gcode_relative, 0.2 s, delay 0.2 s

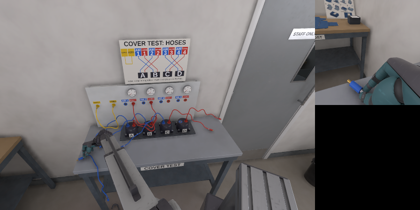R 679 -215 871, 8 52 -85, 99 -16 0, 0, tips 17 46 122, 16 62 122, 6 34 73, -8 29 63, -16 29 72. Base. Head -64 35. Camera -8 91 1696, 35 -74 -58, -90 -43 0

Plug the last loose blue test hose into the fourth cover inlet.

G91 G1 X-0.7 Y-4.9 Z9.8
